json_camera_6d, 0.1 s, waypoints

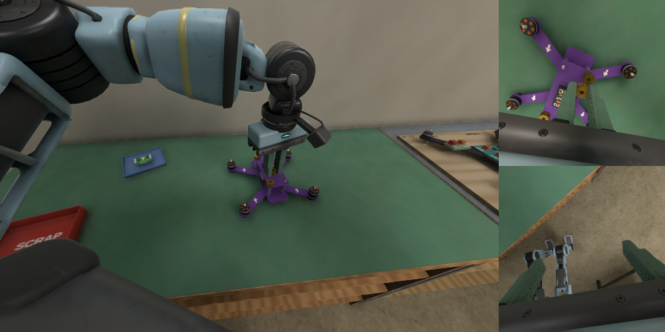R 394 114 137, 0 72 69, 95 22 -24, 110. L 56 6 397, 0 73 69, -90 30 -32, 16. Base. Head 19 44. Camera 383, 0 -72 -69
{"right": {"position": [0.394, 0.114, 0.137], "rotation": [0.325, -0.652, 0.685, 0.946, 0.225, -0.235], "gripper": 0.110}, "left": {"position": [0.056, 0.006, 0.397], "rotation": [0.443, 0.615, -0.653, -0.897, 0.304, -0.322], "gripper": 0.016}, "base": [0.000, 0.000, 0.000], "head": [0.332, 0.761]}

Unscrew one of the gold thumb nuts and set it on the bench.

{"right": {"position": [0.394, 0.114, 0.137], "rotation": [0.325, -0.652, 0.685, 0.946, 0.224, -0.236], "gripper": 0.110}, "left": {"position": [0.034, 0.006, 0.395], "rotation": [0.014, 0.686, -0.727, -1.000, 0.008, -0.012], "gripper": 0.013}, "base": [0.000, 0.000, 0.000], "head": [0.320, 0.761]}
